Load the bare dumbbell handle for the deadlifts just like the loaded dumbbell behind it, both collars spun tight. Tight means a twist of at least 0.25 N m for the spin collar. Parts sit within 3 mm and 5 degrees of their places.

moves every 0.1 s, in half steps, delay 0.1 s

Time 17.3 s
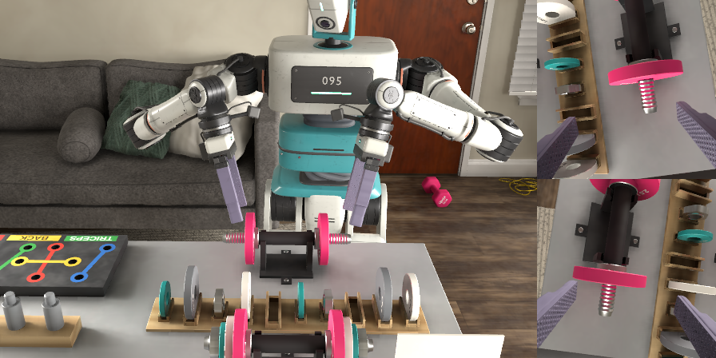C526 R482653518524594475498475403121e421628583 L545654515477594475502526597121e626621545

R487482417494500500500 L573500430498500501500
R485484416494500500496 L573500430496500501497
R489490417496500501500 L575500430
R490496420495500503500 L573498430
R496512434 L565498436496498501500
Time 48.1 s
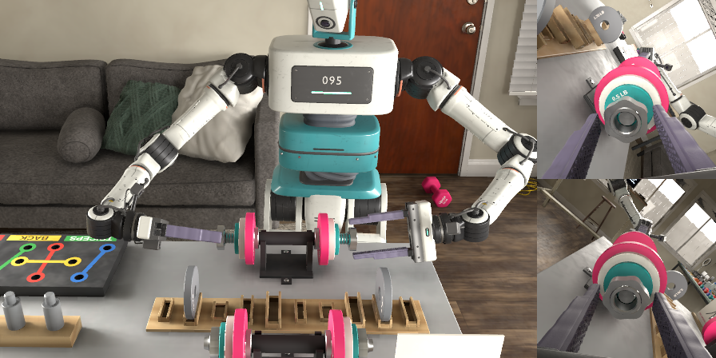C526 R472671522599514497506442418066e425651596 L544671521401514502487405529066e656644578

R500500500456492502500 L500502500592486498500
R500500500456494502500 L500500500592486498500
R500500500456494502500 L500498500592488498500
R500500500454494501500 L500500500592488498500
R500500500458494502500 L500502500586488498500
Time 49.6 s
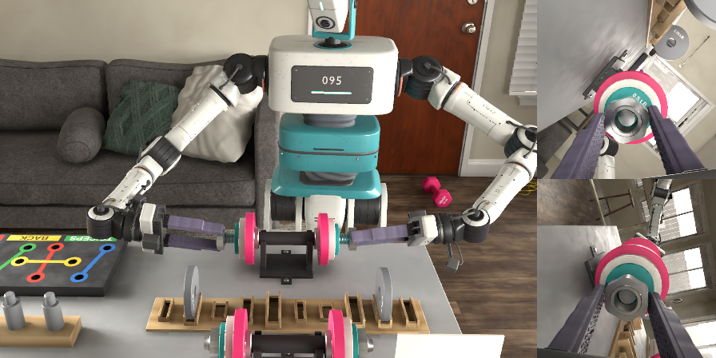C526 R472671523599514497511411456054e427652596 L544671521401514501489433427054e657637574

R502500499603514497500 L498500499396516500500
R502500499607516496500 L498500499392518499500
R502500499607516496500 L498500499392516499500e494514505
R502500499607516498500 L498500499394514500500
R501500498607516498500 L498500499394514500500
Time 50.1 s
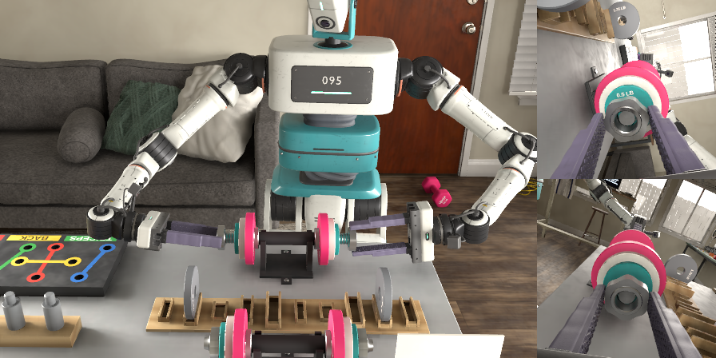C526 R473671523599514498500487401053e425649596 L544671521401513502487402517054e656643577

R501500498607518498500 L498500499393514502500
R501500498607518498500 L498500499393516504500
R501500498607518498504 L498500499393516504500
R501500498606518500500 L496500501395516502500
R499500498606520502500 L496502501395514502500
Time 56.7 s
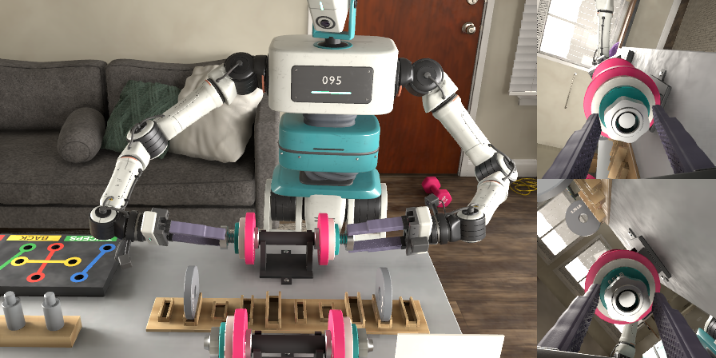C526 R474671523599514498490575565065e419641595 L542671521401514501512583554065e646660586

R500500500403486503500 L500500500597488497500e519474485
R502500501403486503500e504508501 L500500500597488497500
R500500500403486503500 L501500498597486497500
R500500500403486503500 L500500500597486497500
R500502500403486503500 L500500500596486499500
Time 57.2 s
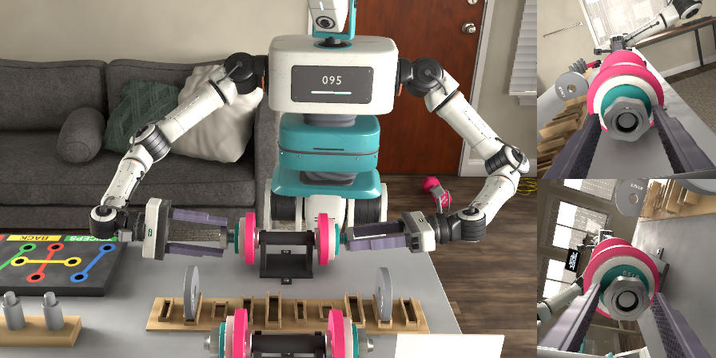C526 R474671523599515498485597478065e421644596 L542671521401514502503507600065e651654582

R500500500403486503500 L500500500596486499500
R500500500404486501500 L500500500597486497500
R500500500404486501500 L502500501597486497500
R501500498403486503500 L500500500597486497500
R500500500403486503500 L500500500597486497500
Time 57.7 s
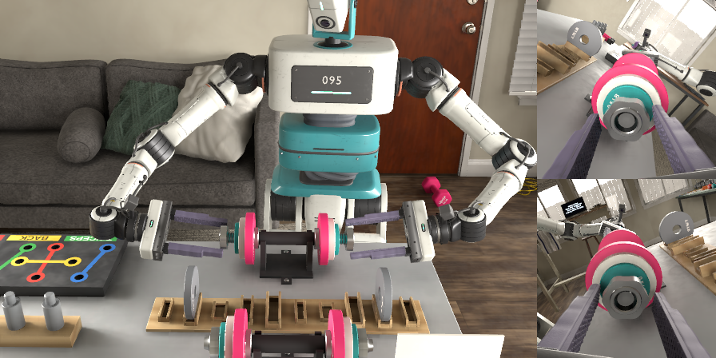C526 R474671522599514498492541409065e423647596 L542671521401514501490425566065e653648580

R500500500403486503500 L500500500597486497500
R500500500403486503500 L500500500596486499500e508474486
R500500500403486503500 L500500500596486499500
R500500500403486503500 L500500500597488497500
R502500501403486503500 L499500502597488497500
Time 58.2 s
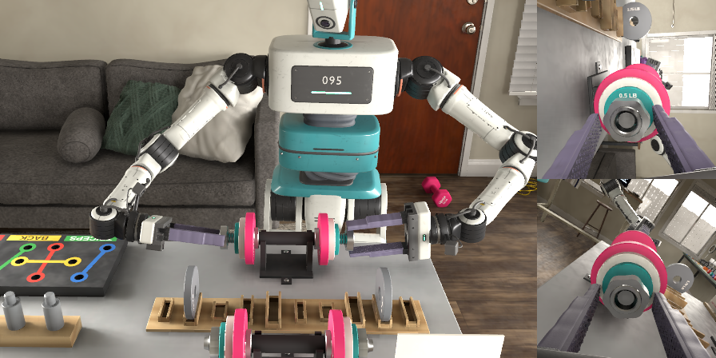C526 R474671522599514498505452412065e426651596 L542671521401514502486403479065e656642576

R502500501403486503500 L500500500597486497500
R500500500410488502480 L500500500590488498480
R500500500446492501500 L500500500552492499500
R500500500485498500500
R500498500504500501500 L500500500496502499500
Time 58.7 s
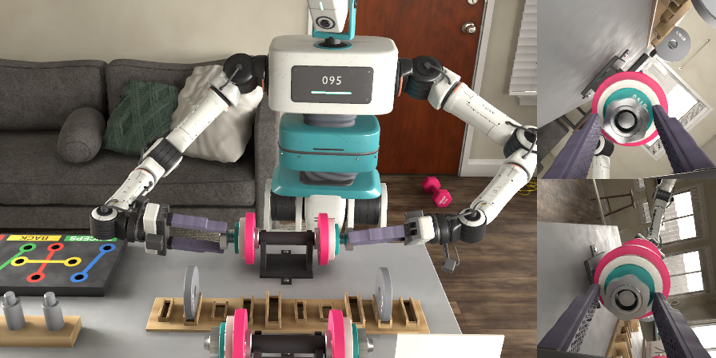C526 R474671523599514498512407464065e428654596 L542671521401514502490439421065e656637573

R498500499513502500500 L500500500487504500500
R500500500548508500500 L500500500452508500500
R500500500588512499500 L500500500412512501500
R500500500605514498500 L500500500396514500500
R500500500607514498500 L498500499394516500500
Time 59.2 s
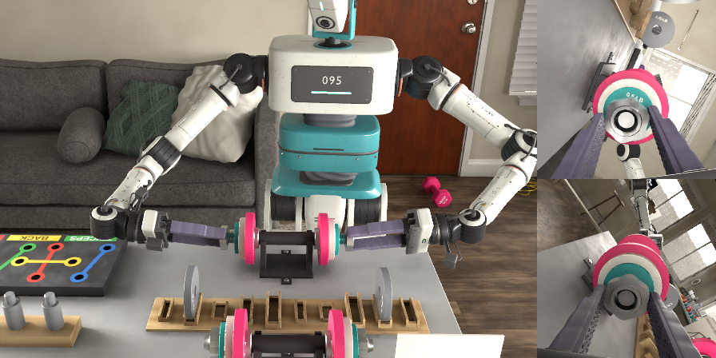C526 R474671523599514498508433426053e427652596 L542671521401513501488411457054e656640575

R502498501605516498500 L498500499392516499500
R502498499606516496500 L498500499392516499500e496514507
R501498498607516496504 L498500499392514499500
R501498498607518496500 L498500499393514502500
R499498498607520498500 L498500499395514502500
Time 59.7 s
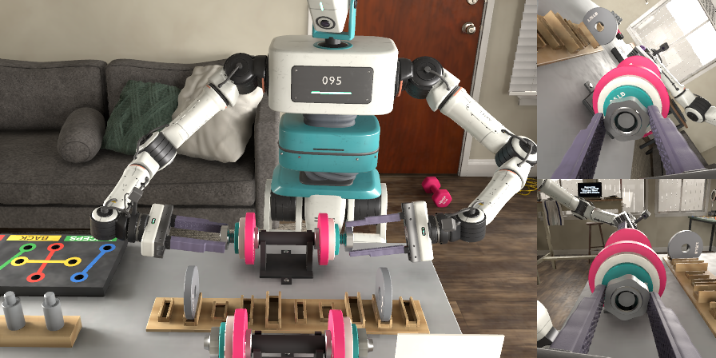C526 R475671523599514500496527404052e424649595 L542671521401515502489417555054e654646578

R499500498607520498500 L498502501395514502500
R499500496606520500500 L498502501393516504500
R499500496606518500500 L498502501393516504500
R499500496606518500500e484478506 L498502501393516502500
R497500497608518501500 L498500501393516502504
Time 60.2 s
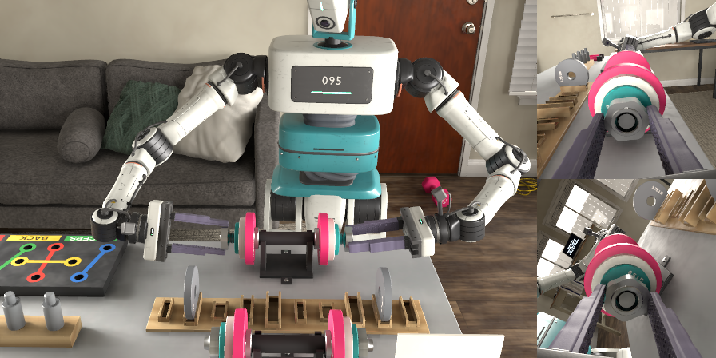C526 R475671523599512500488596473053e422646595 L542671521401514501501503600052e651653582

R497500497608516503500 L498500499393516502500e486520506
R499500498606516502500 L500500500394518500500
R499500498606516500500 L500500500394520500500
R499500498600516500512 L500500500400518500512
R499500498561510499500 L500500500440510499500
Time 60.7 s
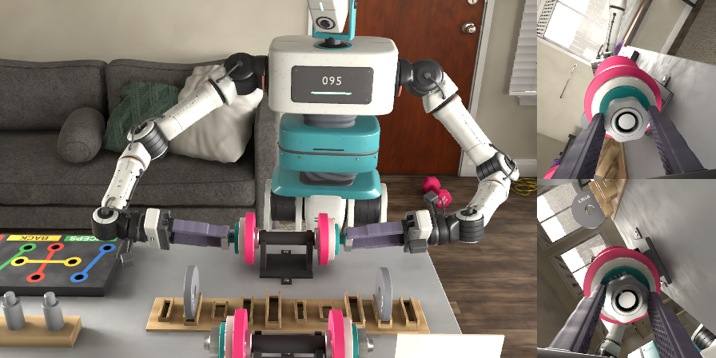C526 R475671523599513499491573568053e419641595 L542671521401512501511585551063e647660586

R499500498517504499500 L500500500484504497500
R499504502498498501500
R499504502487498502500 L500500500513498500500
R500502500451494502500 L500500500551492498500
R500500500414488502500 L499500502587488496500
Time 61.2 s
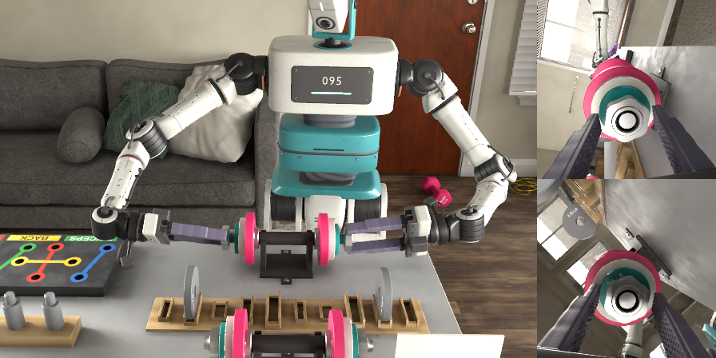C526 R475671522599514498492568573065e419640595 L541671521401513501513589544065e645661586

R502500501397484503500 L500500500603486497500
R502500501393484502500 L500500500607486498500
R500500500393484502500 L501500498607484498500e517472486
R500500500393486504500 L500500500607484498500
R500500500393486504500 L500500500607484498500
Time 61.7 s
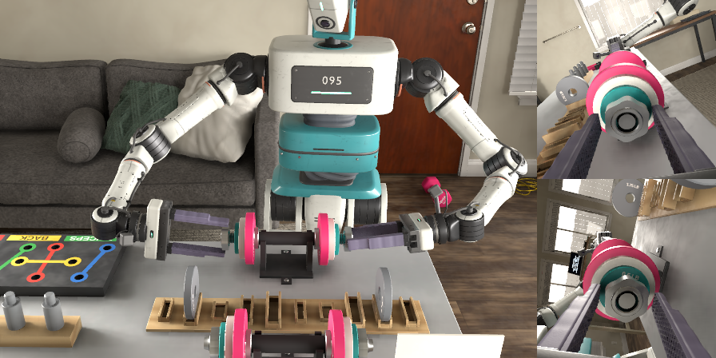C526 R475671522599514498486598484065e421644595 L541671521401514501503513599065e650655582

R500500500393484502500 L500500500607486498500
R500500500395484502500 L500500500607486498500
R500500500395486502500 L500500500607484498500
R500500500393486504500 L499500502605484498500
R500500500393484504500 L500500500605486498500
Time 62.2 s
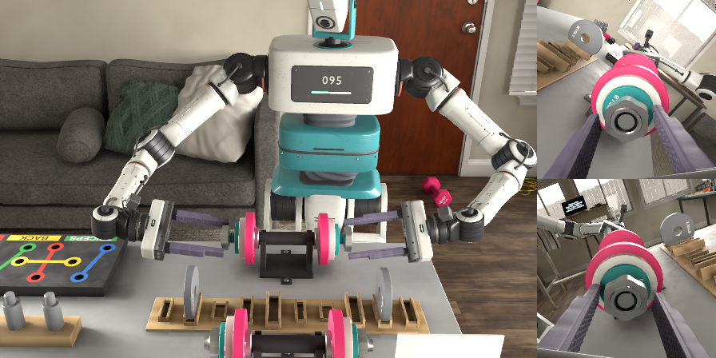C526 R475671523599514498492538408065e423648596 L541671521401514501490423563065e653649579

R500500500393484504500 L501500498607486498500
R502502501395484502500 L500500500607486496500e508470481
R502500501395484502500 L499500502607486496500
R500500500393486502500 L502500501605484498500
R500500500393486504500 L500500500605484498500
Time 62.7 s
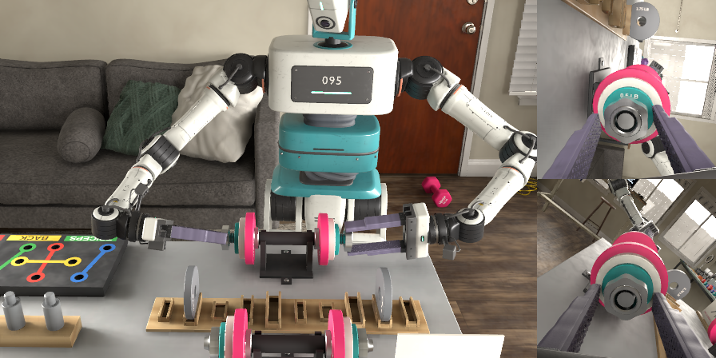C526 R475671522599514498506441419065e426652596 L541671521401514502486407466065e655641575

R500500500401486504480 L500500500599486498480
R500498500439490503500 L500500500561492499500
R500500500
hold
hold
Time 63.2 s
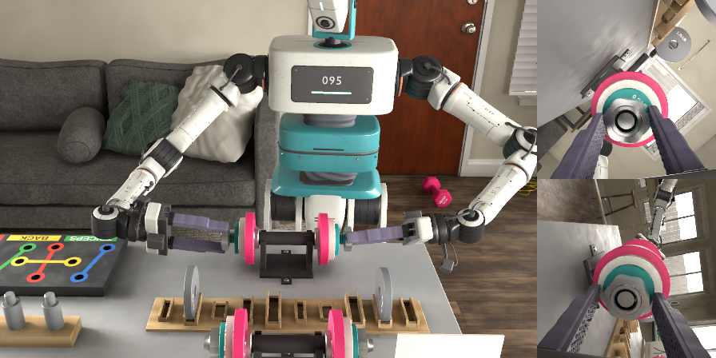C526 R475671522599514498512407465055e428654596 L541671521401514502490440421054e656638573

hold
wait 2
R500500500540506497500 L500500500460506501500
R500500500582512497500 L500500500418512501500
R502500501597514497500 L500500500404516499500
R502500501597514497500 L500500500402516498500
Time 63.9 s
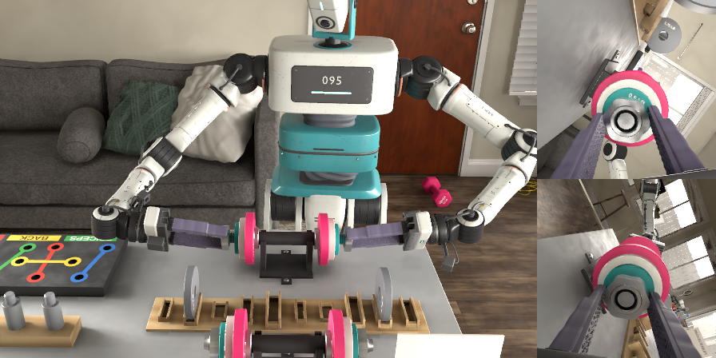C526 R475671522599514498510422438053e427653596 L541671521401513500489419442054e656640575

R502500501597514497500 L498500501402516498500e495510503
R502498501597516497500 L498500501402514498500
R501498498597516495500 L498500501402514498500
R501500498597516495504 L498500501402514498500
R499500498597516497500 L498500499402512498500
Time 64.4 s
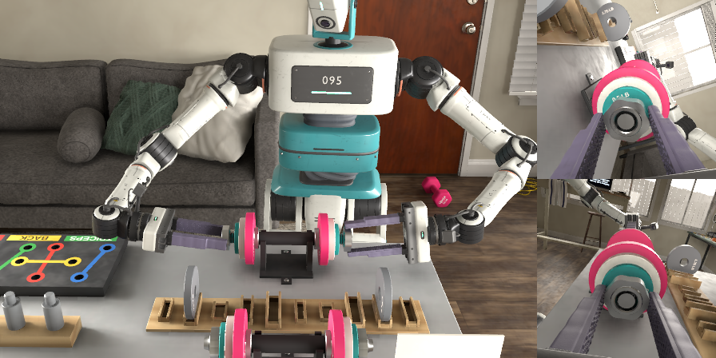C526 R475671523599514498498502400052e425650596 L541671521401513502488406531054e654646577

R499500498596518499500 L498500499403512503500
R499500498596518499500 L498500499403514503500
R499500498596518499500 L498500499403514503500
R499500498598518502500 L498500501403516503500
R499500498598516502500e481478507 L498500501405516503500
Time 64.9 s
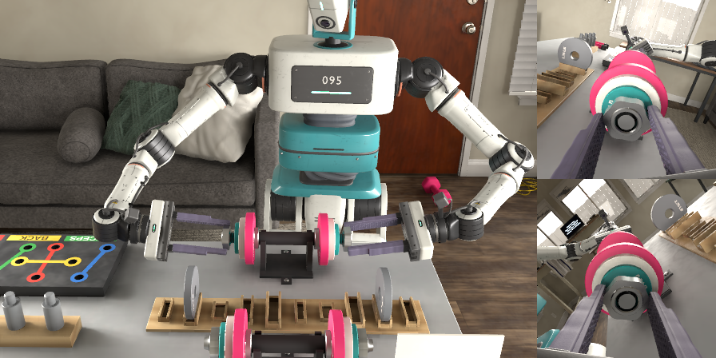C526 R476671523599512500490580441053e423647595 L541671521401515501496468595054e652651581

R499500498598516502500 L498500501405516503500e486520506
R499500498598516502500 L498500499403516503500
R499500498598516502500 L498500499401516502500
R499500498598514502500 L498500499402516500500
R499500498596514499500 L500500500404518499500
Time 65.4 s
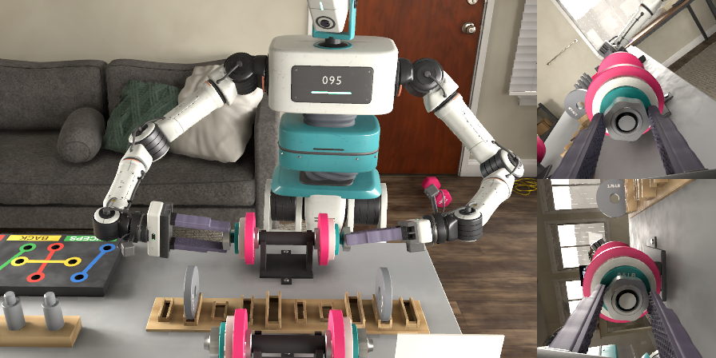C526 R476671523599513498488595530053e420643596 L541671521401513500507556583054e648658585

R499500498590514499512 L500500500411516499511
R499502498554508499500 L498500499446510499500
R498500499515502500500
R501500498496500499500 L498500499501502496500
R500502500485498500500 L500502500514500496500
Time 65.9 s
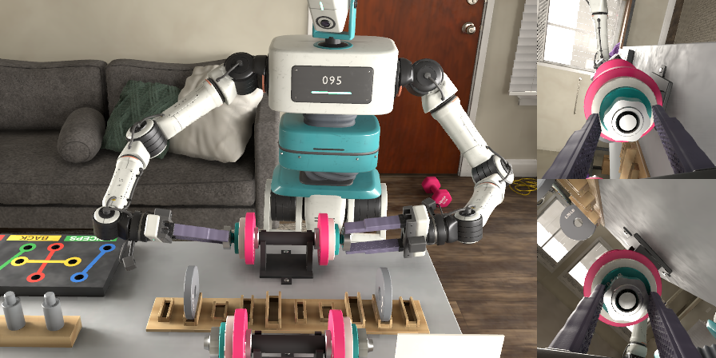C526 R476671523599514498493560579063e419640595 L541671521401512501512593535065e644662586

R501502502451494502500 L502502501551494496500
R499500502413488504500 L502500501586488498500
R500500500397486503500 L500498500602486499500e520474487
R500500500395484502500 L500500500607486498500
R502502501393484502500 L501500498607484496500
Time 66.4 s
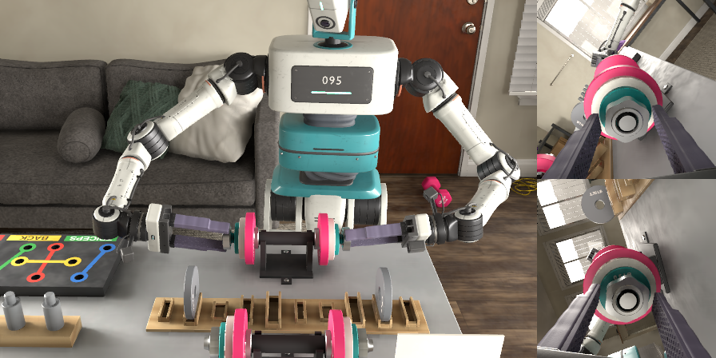C526 R476671523599514498487593534065e420642596 L541671521401514502509560580065e647658584

R500500500393486504500 L500500500607484496500
R500500500393486504500 L500500500607486498500
R500500500393484502500 L500500500607486498500
R500502500395484502500 L500502500607484498500
R500500500394486504500 L500500500605484498500
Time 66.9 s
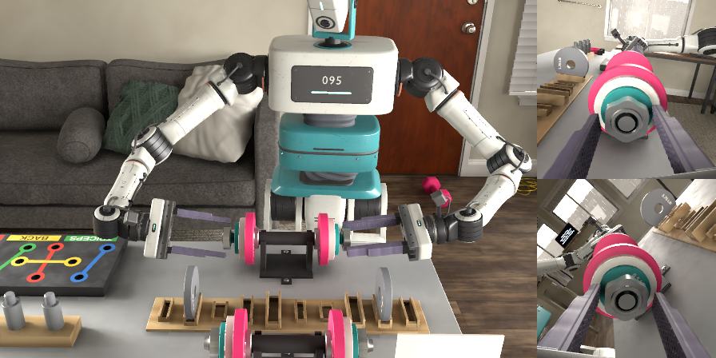C526 R476671523599514498488577438065e422647597 L541671521401514502496463593065e651651580

R502500501393484504500 L499500502605486498500
R501500498393484502500 L500500500607486498500
R500500500393484502500 L501500498607484496500e509470484
R500500500393486504500 L500500500607486496500
R500500500393486504500 L499500502605486498500
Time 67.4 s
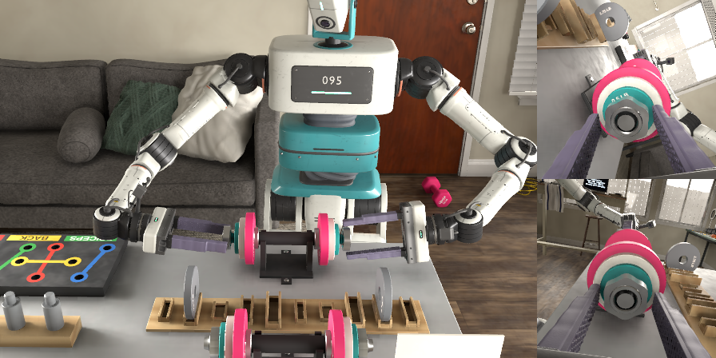C526 R476671522599514498499488401065e425650597 L541671521401514502486402517065e654645577

R500500500394484504500 L500500500605484498500
R500498500394484504500 L500498500607484498500
R500500500401486502480 L500500500599486498480
R502502501441492501500 L500500500559492499500
R500500500 L500500500517498499500
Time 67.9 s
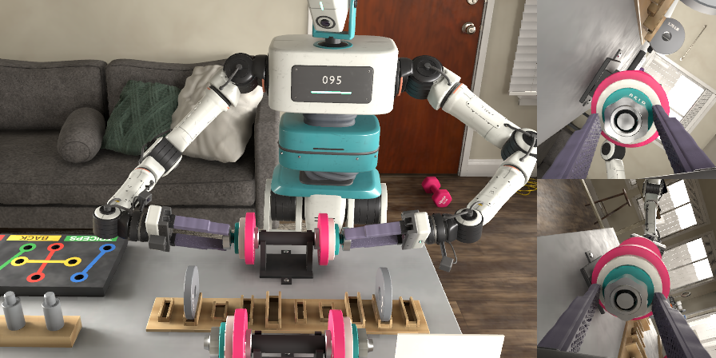C526 R476671523599514497511411456065e428654597 L541671521401514502490433426065e655639573

R500498500502500501500 L500500500498502499500
R500500500513502500500 L500500500485502500500
R500500500549506498500 L500500500450508500500
R500500500587512496500 L500500500412514501500e498512506
R500500500603514497500 L500500500396516500500
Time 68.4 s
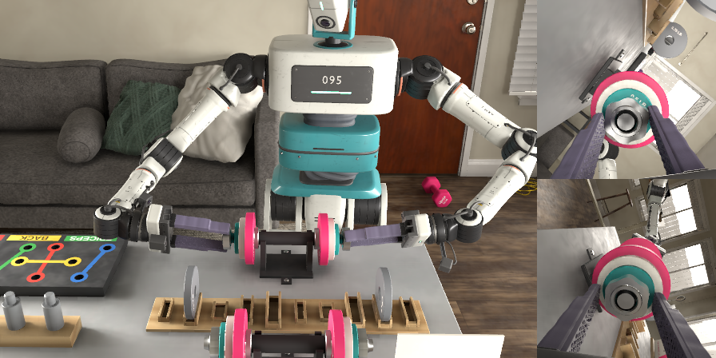C526 R476671523599514497510415449065e428654597 L541671521401513501489427433054e655640574

R500500500607514498500 L500500500394516498500
R502500499607516496500 L498500499392516497500
R502500499607518496500 L498500499392516497500
R502500499607516496500 L498500499394514500500
R501500498607516498500 L498500499394514500500
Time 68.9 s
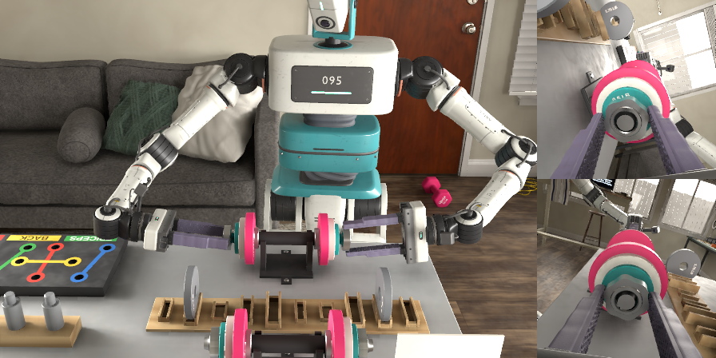C526 R476671523599514498499497400054e425650597 L540671521401513502488404527054e654646577

R501500498607518498500 L498500499393514502500
R499500498606520500500 L498500499393516504500
R499500498606520500500 L498500501393516504500e488524511
R499500496606520500500 L498500501394516504500
R499500496608518503500e481476507 L498500501394516504500
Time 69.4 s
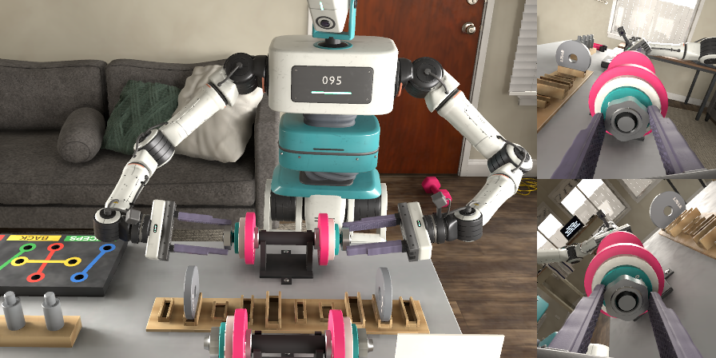C526 R476671523599513500489583445054e423647595 L540671521401515501497473596054e651652581

R501500496608518503500 L498500501393516502500
R501500496608516503500 L498500501393516502500
R501500498606514502500 L498500501393518502500
R501500498606514502500 L498500499394520500500
R501500496600514500511 L498500499401518498512
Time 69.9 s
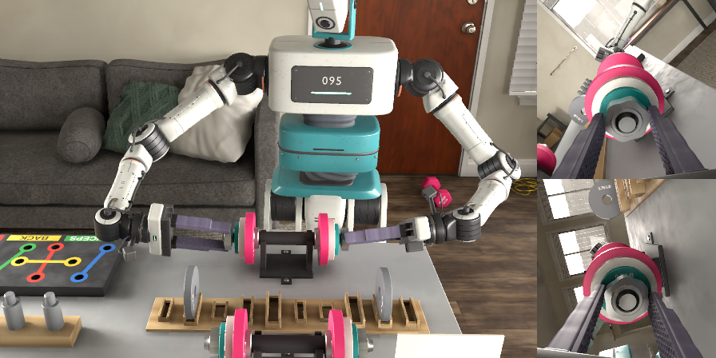C526 R477671523599513499489590543054e420643596 L540671521401513500508567574053e647660585

R501500496561510499500 L498500499438510498500
hold
R501500498502502501500
hold
hold
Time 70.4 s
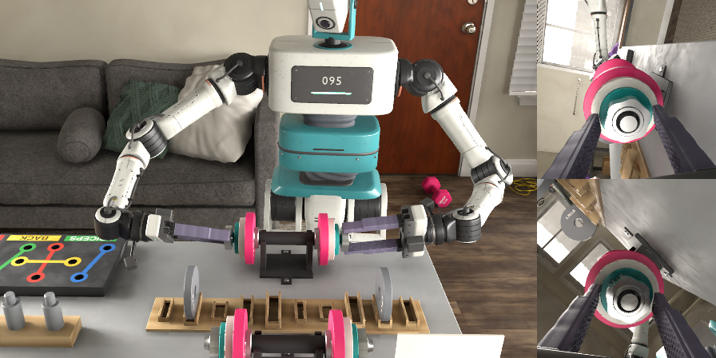C526 R477671522599514498493560580065e419640595 L540671521401513501512593535065e644662586

R500502500
hold
hold
hold
R500500500458494500500 L500500500540494497500e511484493
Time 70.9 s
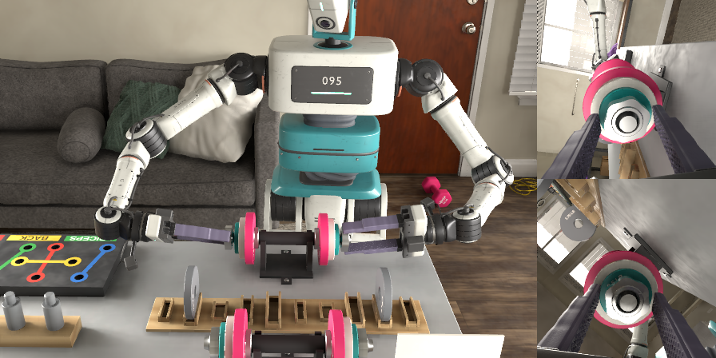C526 R477671523599514498493560580065e419641596 L540671521401513501513593535065e644662586

R500500500418488503500 L500500500582490497500
R500500500405486503500 L500500500596486499500
R500500500403486503500 L500502500596486499500
R500500500403486503500 L501498498597486497500
R500500500403486503500 L500500500597486497500
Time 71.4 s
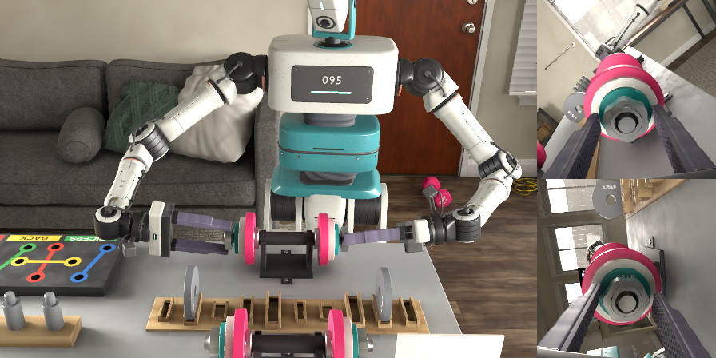C526 R477671523599514498486598515065e420643596 L540671521401514501507543590065e647658583

R500500500403486503500 L500500500597486497500
R500500500403486503500 L500500500596488499500e515474486
R500500500403486503500 L500498500596486499500
R500500500404486501500 L500500500597486497500
R502500501403486503500 L500500500597486497500
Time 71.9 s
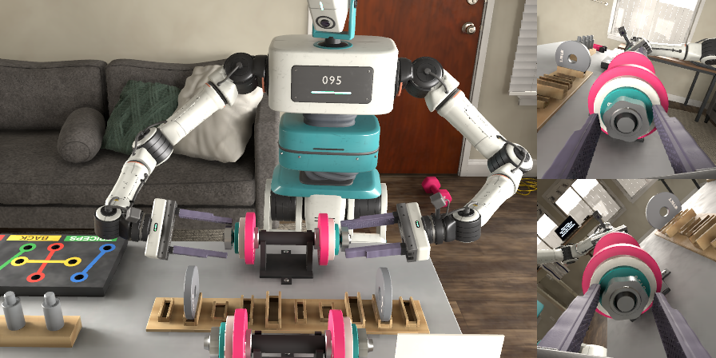C526 R476671523599515498488571430065e422647597 L540671521401514501495454589065e651651580

R502500501403486503500 L501500498597486497500
R500498500403486503500 L502500501597488497500
R500500500403486503500 L500500500597488497500
R500500500403486503500 L500500500597486497500
R500500500403486503500 L500500500597486497500
